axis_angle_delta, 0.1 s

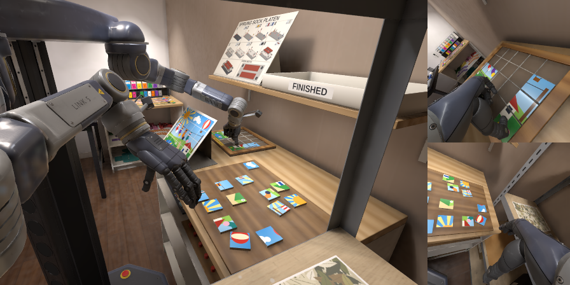R 344 -80 174, 0 0 -100, 100 0 0, 96, tips 15 -12 123, 21 106 124, 4 106 125, -13 107 122, -28 104 102. L 377 575 29, 3 1 -100, 36 -93 0, 36, tips 15 -12 112, 15 -82 113, 6 -44 74, -10 -40 66, -21 -39 59. Base. Camera 535 -444 458, -23 89 -39, 97 26 1

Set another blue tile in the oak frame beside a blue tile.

right position: 0.0 0.0 0.0; rotation: 0.75 -0.60 0.26 0.1
left position: 3.6 -4.7 0.2; rotation: 0.01 -0.12 -0.99 9.1; gripper: 3.6; thumb: 0.0 0.0 -0.1; index: 0.0 0.0 0.0; middle: 0.0 0.0 0.0; ring: 0.0 0.0 0.0; little: 0.0 0.0 0.0
base: 0.0 0.0 0.0
